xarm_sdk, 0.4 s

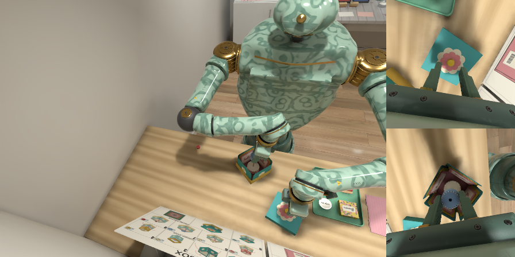R 367 -59 116, 2 -19 -98, -100 -4 -1, 33. L 519 91 77, 1 0 -100, 100 4 1, 36. Base. Camera 804 -59 859, -54 -31 -78, -33 93 -14
right.set_servo_cartesian([367.1, -58.9, 116.2, -179.6, -10.9, -87.7])
right.set_gripper_position(258)
left.set_servo_cartesian([518.5, 91.3, 77.4, 179.5, 0.2, 92.5])
left.set_gripper_position(278)
base.move(0.0, 0.0, 0.0)

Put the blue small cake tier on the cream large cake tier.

right.set_servo_cartesian([366.0, -57.4, 74.3, -179.6, -10.9, -87.7])
right.set_gripper_position(231)
left.set_servo_cartesian([518.5, 91.4, 77.3, 179.5, 0.2, 92.5])
base.move(-0.1, 0.0, 0.0)
